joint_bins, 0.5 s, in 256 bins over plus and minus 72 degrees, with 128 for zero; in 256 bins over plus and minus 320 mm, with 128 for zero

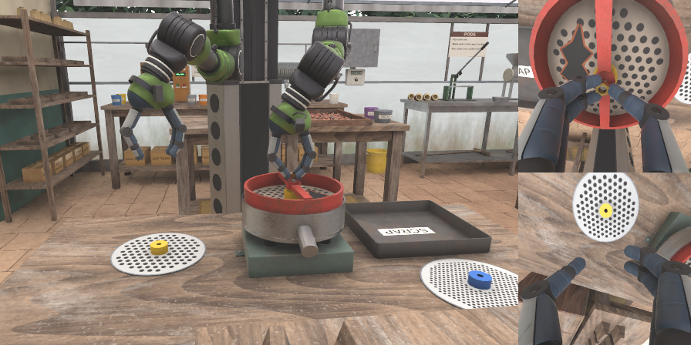R joints 46 -16 119 -29 -75 -133, 274 -491 1032, 0 0 -100, 4 100 0, 50, tips 0 -34 146, 12 33 147, -12 33 147. L joints -49 25 61 35 -76 103, 401 -231 974, 3 7 -100, -51 -86 -7, 7, tips 0 12 145, 12 -12 146, -12 -11 146. Torso joints 843. Base. Camera 1016 -774 1189, -78 57 -26, 59 81 0

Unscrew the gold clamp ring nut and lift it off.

121 126 129 125 124 135 101 128 128 128 128 128 128 128 128 128 134 121 153 125 120 150 0 128 129 128 128 127 128 128 127 128 128 128 128 128
